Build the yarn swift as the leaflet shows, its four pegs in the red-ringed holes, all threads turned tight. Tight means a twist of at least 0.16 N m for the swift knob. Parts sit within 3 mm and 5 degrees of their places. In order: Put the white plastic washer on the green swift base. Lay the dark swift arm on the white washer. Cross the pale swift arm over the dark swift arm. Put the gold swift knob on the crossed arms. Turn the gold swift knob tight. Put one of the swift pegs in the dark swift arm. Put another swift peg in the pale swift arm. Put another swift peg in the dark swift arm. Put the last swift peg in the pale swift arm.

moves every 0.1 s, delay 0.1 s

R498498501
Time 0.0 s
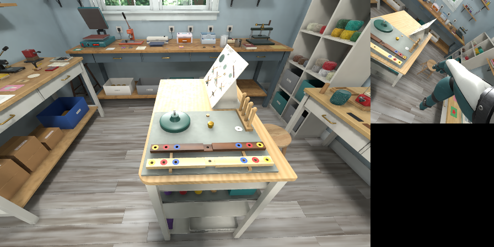C540 R618519285500600500499500600096t515488623i521606624m504606625r487607622l472604602e614526204 E499535

R499496500
R499491500e502496501
R498485499e503490500
R498478499e503483499
R498473500e500474497
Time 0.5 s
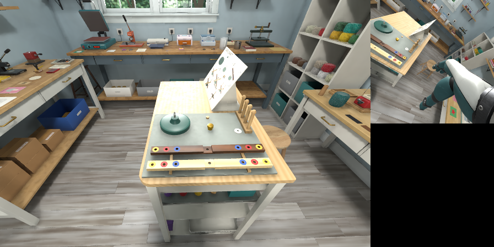C539 R618519286500600500498500600096t515488623i521606624m504606625r487607622l472604602e614526204 E499535

R499468500e496465495
R499468501e497466496
R498471502e500472498
R498474502e503477500
R499473502e502476500
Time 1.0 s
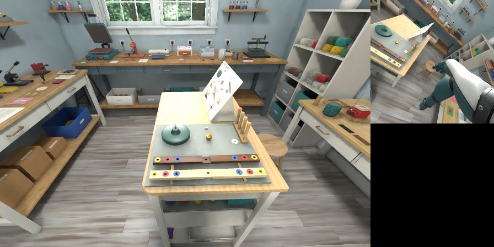C537 R618519291500600500499500600096t515488623i521606624m504606625r487607622l472604602e611524206 E499535

R499474502e503477501
R499473502e502476500
R498473502e502476501
R498473502e502476501
R498475502e504479502
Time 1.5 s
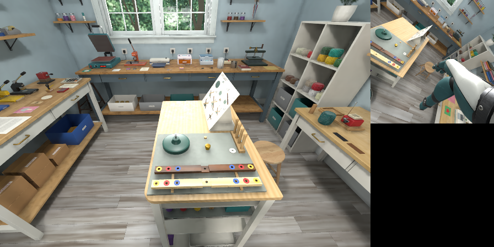C536 R618520294500600500499500600096t515488623i521606624m504606625r487607622l472604602e611523208 E499535

R499476503e504480502
R499476503e503480502
R499477503e504482503
R498481502e509490505
R498487502e509497506
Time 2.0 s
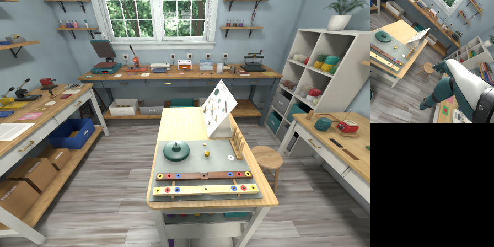C535 R618521295500600500499500600096t515488623i521606624m504606625r487607622l472604602e612523210 E499535

Re507501505
hold
hold
hold
hold
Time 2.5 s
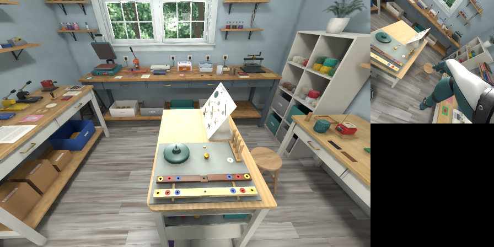C535 R618523296500600500498500600096t515488623i521606624m504606625r487607622l472604602e613525211 E499535

hold
B500499503
B500496512
B500491525
B500486538
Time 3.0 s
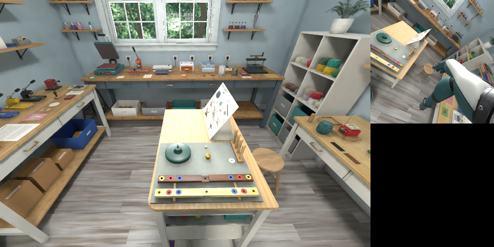C535 R618522296500600500499500600096t515488623i521606624m504606625r487607622l472604602e613525209 E499535

B500482549
B500479558
B501477566
B501475571
B501473576
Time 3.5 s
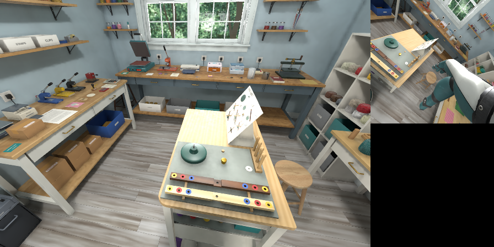C535 R618523296500600500499500600096t515488623i521606624m504606625r487607622l472604602e613525211 E499535

B501472579
B502472578
B501474575
B501475572
B501477566
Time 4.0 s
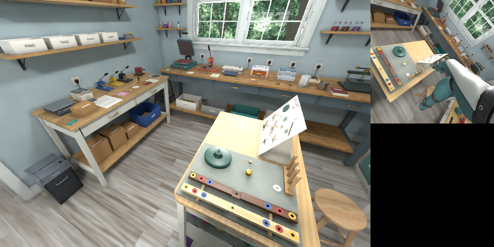C535 R618523296500600500498500600096t515488623i521606624m504606625r487607622l472604602e612524211 E499535

B501480556
B500484546
B500487536
B500492524
B500496511
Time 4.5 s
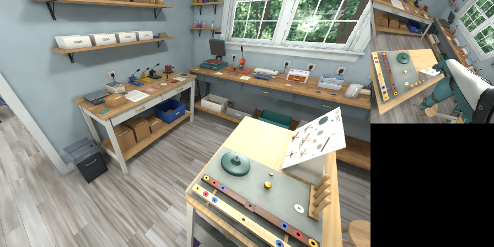C535 R617523295500600500498500600096t515488623i521606624m504606625r487607622l472604602e612524210 E499535

hold
hold
hold
hold
hold
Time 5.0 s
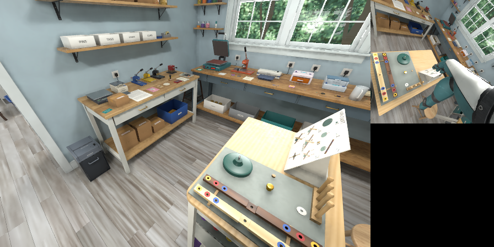C535 R618522295500600500499500600096t515488623i521606624m504606625r487607622l472604602e613525211 E499535

hold
hold
hold
E499500
E486506
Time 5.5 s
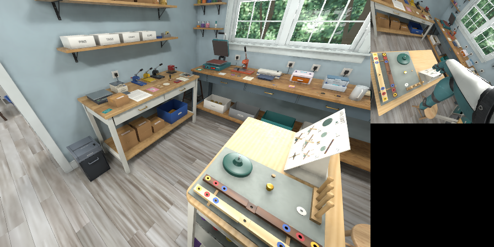C535 R618522296500600500498500600096t515488623i521606624m504606625r487607622l472604602e613525211 E499535

E458519
E425535
E398547
E388551
E398546
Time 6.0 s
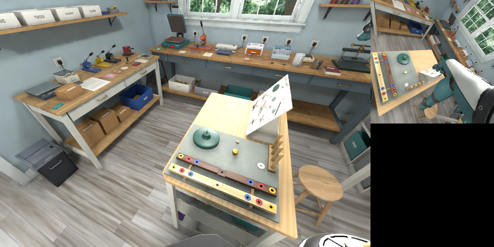C545 R584519336500600500462500592096t515488623i521606624m504606625r487607622l472604602e611521255 E477545

E427533
hold
hold
hold
hold
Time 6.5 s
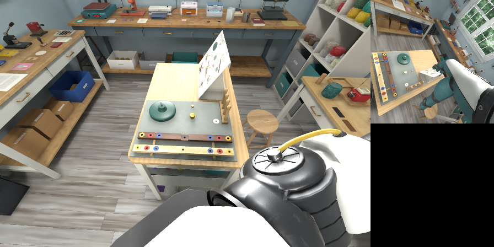C552 R554516356500600500440500580096t515488623i521606624m504606625r487607622l472604602e600518284 E463552

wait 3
Rm500498500
Ri498500500m500481499r500489501l500498501
Ri496500500m500456485r500458494l502476507
Ri495500500m502444462r502436467l506446496
Ri496500500m502457456r503447447l507438468
Rm502480467r502475452l504460454
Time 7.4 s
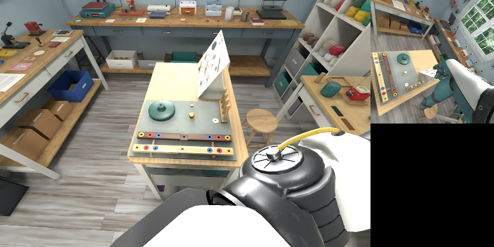C552 R554516356500600500440500580077t515488623i517605624m505554601r488552605l476565606e600518284 E463552

Rl502486464
Rm500498493
Rt500501501i500498501m500500495r500500497l501501493
Rt500512502i500484500
Rt500511501
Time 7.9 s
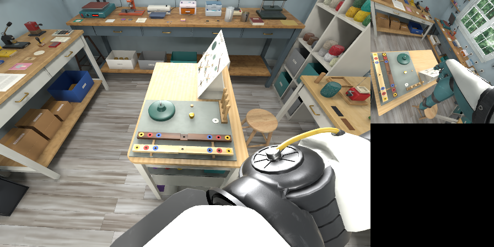C552 R554516356500600500440500580068t515490624i515601625m506543574r490540566l479539560e600518284 E463552

Rt500514501
Ri500489486
Ri501488483
Rt500501497
Rt500504494i500498494
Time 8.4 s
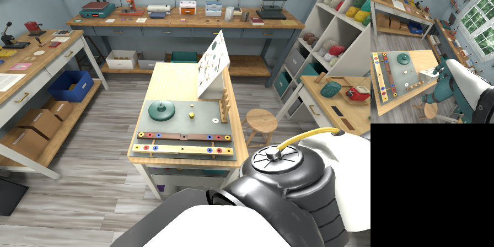C552 R554516356500600500440500580042t515504625i516578611m506543574r490540566l479539559e600518284 E463552

Rt500509486
Rt501511483
R497498501t501510493i501497499
R496497501t499495505i500499500
Rt500499500
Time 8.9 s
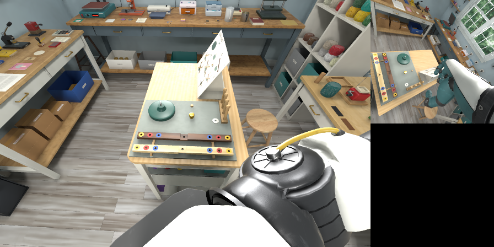C552 R554516356500600500440500580028t516517610i516576607m506543574r490540566l479539559e600518284 E463552

Rt499502497i500497499
Rt499500496i500501500
Rt499501499i500498499
Rt500500497i499503501
R497499501t501502496i500502500
R496501504
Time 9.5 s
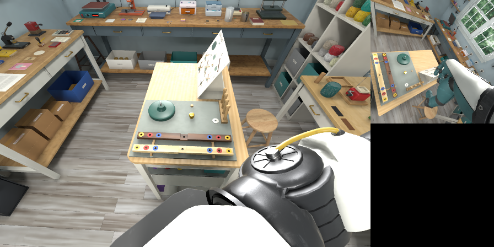C552 R554516356500600500440500580029t516516608i516577607m506543574r490540566l479539559e600517284 E463552

R494505508500499499500
R492510514
R490514519500499499500
R489519524500498499500
R487525528500498498500
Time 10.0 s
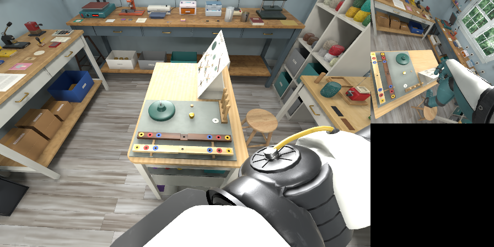C552 R551522363501600500438501579029t516517607i516578607m506543574r490540566l479539559e599520290 E463552

R484530531501498498500
R481535533501498498500
R479540534501497498500
R477546535501496498500
R474552535502496498500
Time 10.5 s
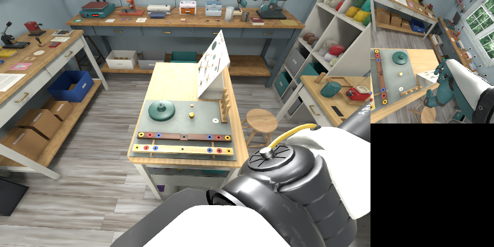C552 R543540379504600501435502576029t516517607i516578607m506543574r490540566l479539559e596532304 E463552

R472556533502496499500
R470560530502497500500
R469564526502497500500
R469566521502497500500e484552518
R470568516502497499500e484557514
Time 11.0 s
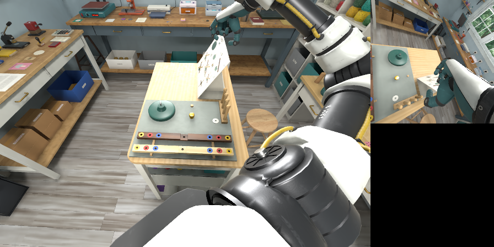C552 R530571393505600503431501572029t516517607i516578607m506543574r490540566l479539559e590555316 E463552

R471571511503498499500e482559509
R474572507503500498500
R479572501503502497500
R486566497503505496500
R494557493504506495500
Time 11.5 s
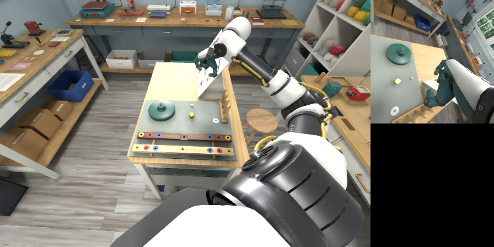C552 R519606396508599507431501573029t516517607i516578607m506543574r490540566l479539559e581584317 E463552

R500550491504508494500
R503544489504508493500
R504538488504509493500
R506532487504508493500
R506528486504508494500
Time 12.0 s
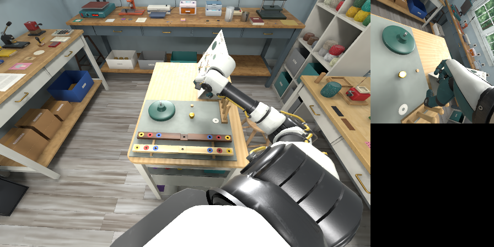C552 R521628391520597511442502581029t516517607i516578607m506543574r490540566l479539559e577601308 E463552

R506524486504507495500
R506521487504507496500
R505516488504506496500
R504513489503505497500
R503509490502504497500
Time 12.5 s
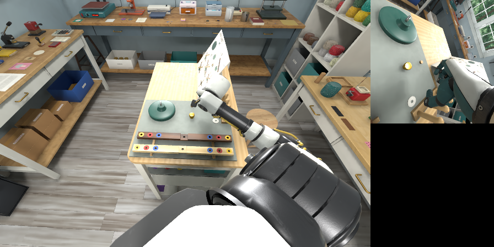C552 R525638386528595515451500587029t516517607i516578607m506543574r490540566l479539559e575610300 E463552

R503507492502503498500
R501504495501502498500
R500501498501501499500
R499500499
hold
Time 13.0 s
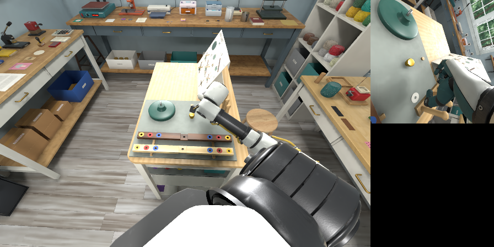C552 R526640384530594516454500589029t516517607i516578607m506543574r490540566l479539559e575612297 E463552

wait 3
R499498499
R500498499
hold
R500499499
hold
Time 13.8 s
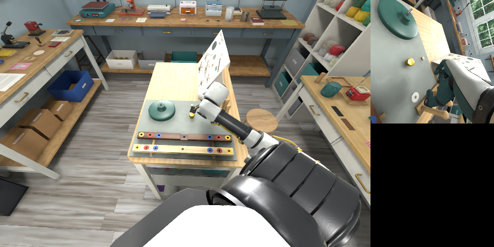C552 R526640384530594516454500589029t516517607i516578607m506543574r490540566l479539559e576612297 E463552

hold
hold
R503502499500502500500
R508507499500503500500
R514515498500506500500
R519521498500508499500
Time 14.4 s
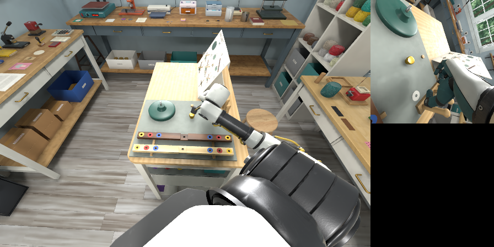C552 R529643383531594515458500591029t516517607i516578607m506543574r490540566l479539559e578610295 E463552

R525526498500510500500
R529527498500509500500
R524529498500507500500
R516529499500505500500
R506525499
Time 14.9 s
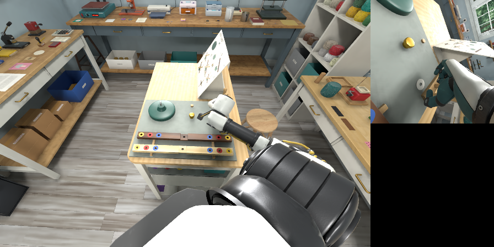C552 R541657382532594510470500595029t516517607i516578607m506543574r490540566l479539559e581610290 E463552

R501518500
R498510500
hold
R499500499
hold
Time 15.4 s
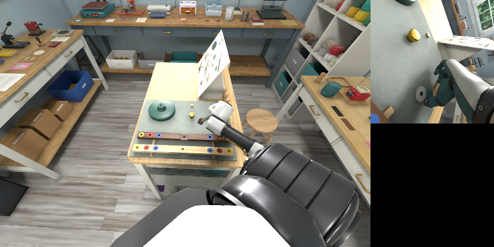C552 R541663382532594510471500596029t516517607i516578607m506543574r490540566l479539559e578614288 E463552

hold
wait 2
R496498499500503500500
R493497498500506501500
R490496497501510502500
R488495495502513503500
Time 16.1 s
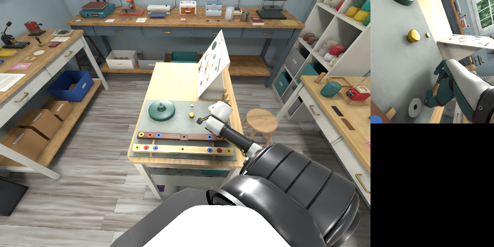C552 R540662382532594508476500597029t516517607i516578607m506543574r490540566l479539559e575617288 E463552

R485495494502516504500
R484495493502518504500
R484494493502520505500
R485495492502520505500
R486495492501520505500
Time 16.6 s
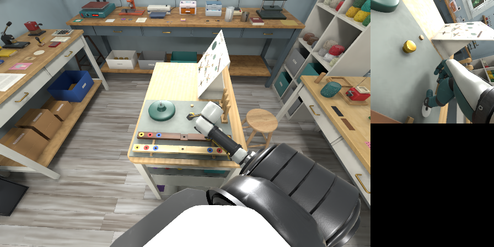C552 R533660379526596503505496600029t516517607i516578607m506543574r490540566l479539559e561625285 E463552

R488495491501520505500
R490494491502520505500
R492494490502520505500
R495495489502519506500
R499495488502519506500
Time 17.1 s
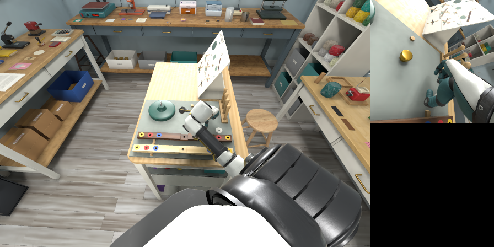C552 R528658374516599498541495591029t516517607i516578607m506543574r490540566l479539559e551630285 E463552

R505497487502519506500
R510499487502519506500
R517502487502519506500
R522504488502519505500
R525507489502517505500
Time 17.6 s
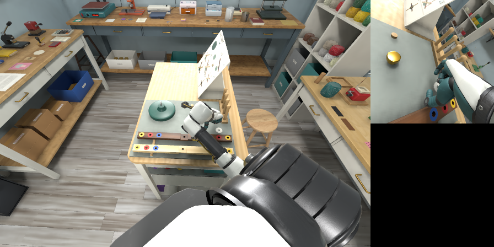C552 R533659369506600498566497575029t516517607i516578607m506543574r490540566l479539559e556629283 E463552

R525507491501514504500
R521506494501511503500
R516504496500508502500
R509503497
hold
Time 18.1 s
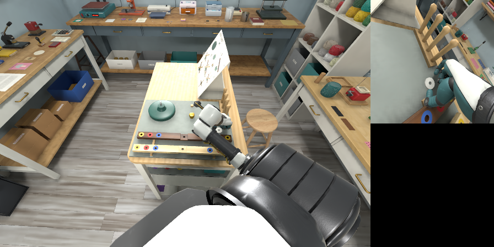C552 R542662365500600499579500561029t516517607i516578607m506543574r490540566l479539559e566624283 E463552

R500499500500500500500
hold
hold
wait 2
R499500499
R499502499
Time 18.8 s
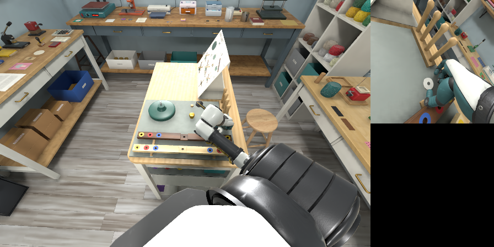C552 R543663365500600499580500560029t516517607i516578607m506543574r490540566l479539559e567624283 E463552

R499504500
R499505500
R499505500501501500500
R499505500
R500504500
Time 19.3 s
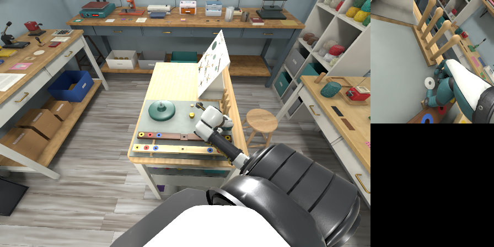C552 R543666365500600500580500560029t516517607i516578607m506543574r490540566l479539559e566625282 E463552

R499504500
R499505499
R499505499
R499498499
hold
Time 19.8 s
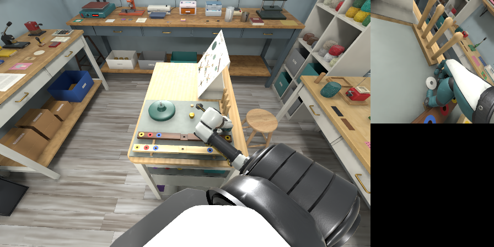C551 R543667366499600500580500560029t516517607i516578607m506543574r490540566l479539559e566625282 E463552

hold
hold
hold
hold
R499498499500503500500
R499497499500510500500
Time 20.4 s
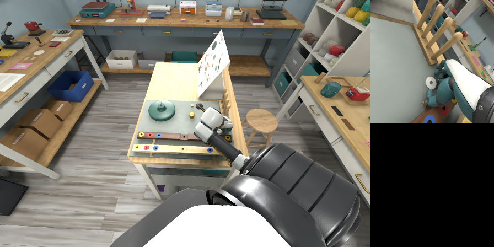C552 R543666365500600500580500560029t516517607i516578607m506543574r490540566l479539559e565625282 E463552

R499496500500516500500
R498497500500519500500
R498498500500519499500
R498499499500519499500
R499500499500515499500
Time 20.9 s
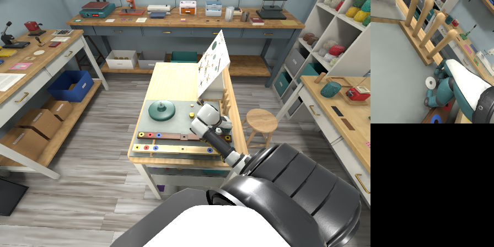C552 R543666365500600500593500536029t516517607i516578607m506543574r490540566l479539559e557627286 E463552

R500502499500509500500
R500503499
R500503500
R499503500
R499503500
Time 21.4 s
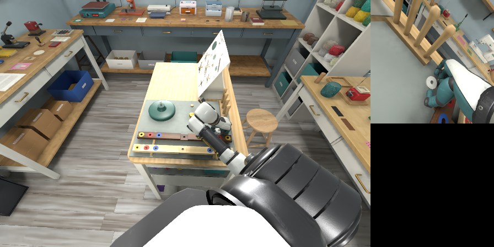C552 R543668365500600500597500525029t516517607i516578607m506543574r490540566l479539559e554628287 E463552

hold
R499498499
Rt500499500
hold
hold
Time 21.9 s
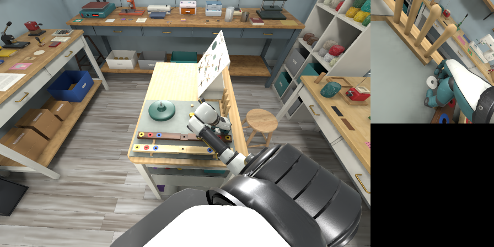C552 R543668365500600500597500525029t516517607i516578607m506543574r490540566l479539559e554628287 E463552

hold
hold
Rt500505500i500495501
hold
hold
Rt501503500i501495500
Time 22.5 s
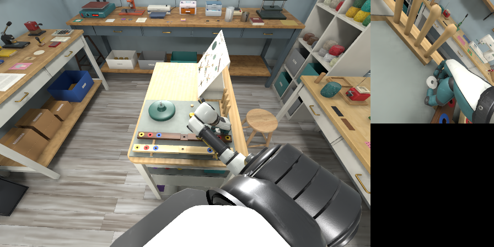C552 R543668365500600500597500525022t516521607i516573608m506543574r490540566l479539559e554628287 E463552

Ri501495500
Ri501495500
Rt500501500i500495500
Rt500499499i500499499
R499500500t500502499i500497499m500500499r500500499l500500499
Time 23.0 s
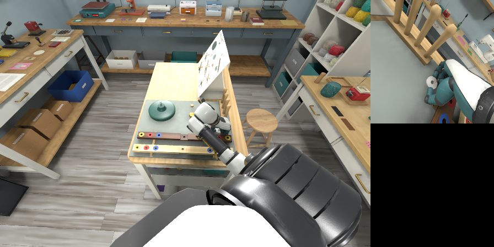C552 R543668365500600500597500525019t517522606i517568608m506543574r490540566l479539559e554628287 E463552

Rt500503499i501497498m500500497r500500497l500500497
hold
R500499499t500503499i501496498m500500497r500500497
Ri500495498m500500497r500500497l501501498
Rm500500497l501501498
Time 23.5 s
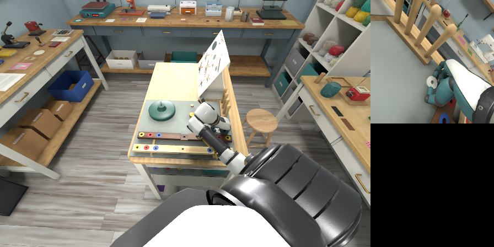C552 R543668365500600500597500525018t517523606i517569608m506544570r490540562l478540556e555628287 E463552

Rm500500497r500501497l501501498
Rm501500497l500500498
Rm501500497r500501498l500500498
R499498500m500501498r500501498l500501498
R499497500m500501498
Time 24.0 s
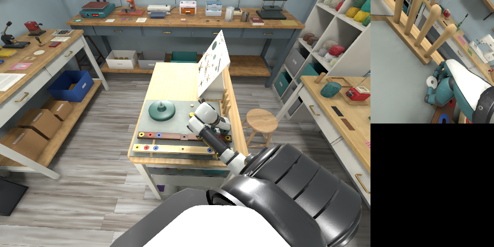C552 R543668365500600500597500525018t517523606i517569608m507544566r490541558l478541553e555628287 E463552

R499495500t499502499r500501499
R499492499t499500499i500497499m500500501r500501501l500500501
R499489499l500499501
R498485500500499500500m500499503r500500502l500499502
R496482502500497500500
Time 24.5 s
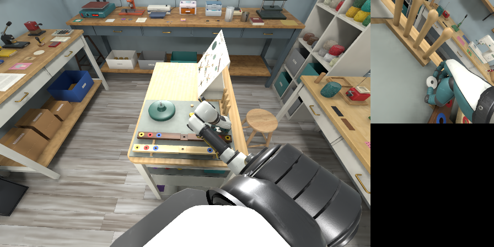C552 R543664365500600500597500526019t517523606i517568608m506544566r490542559l478541553e555627288 E463552

R489482508500493500500
R483485513500488500500
R476490518500483500500
R473495520500480500500
R471497521500479500500
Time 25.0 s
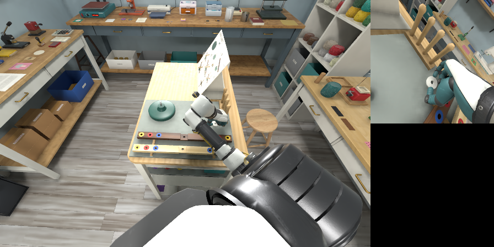C552 R534659373500600500587500549018t517523606i517568608m507544568r490542560l478540554e549628291 E463552

R470498521500479500500
R468497521500479500500
R465496520501479500500
R461492518501479500500
R457489516501479500500
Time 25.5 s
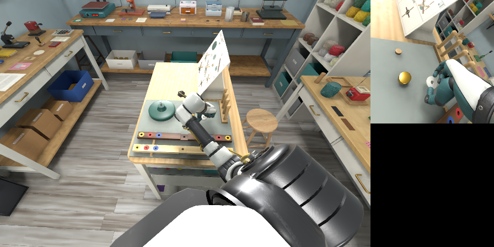C552 R517657383500600500565500576018t517523606i517568608m507544568r490542560l478540554e537629293 E463552

R452485515500479500500
R447482515500479500500
R445481516500479500500
R445482518501479500500
R446484520501479501500
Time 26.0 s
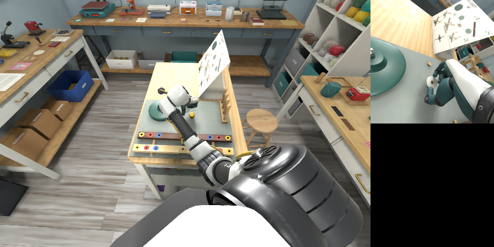C552 R492649392501600500534500594018t517523606i517568608m507544568r490542560l478540554e518626298 E463552

R448485520501480501500
R454487519500482501500
R460488517500484500500
R470491513500488500500t500502500i501496499l501500500
R477493509501491501500
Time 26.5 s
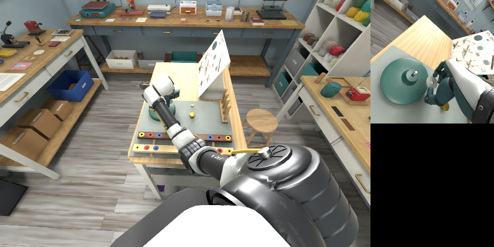C552 R473645400501600499509501600018t517523606i517568608m507544568r490542560l478540554e504617306 E463552

R487495504501495501500
Ri500497499
R499497499
hold
hold
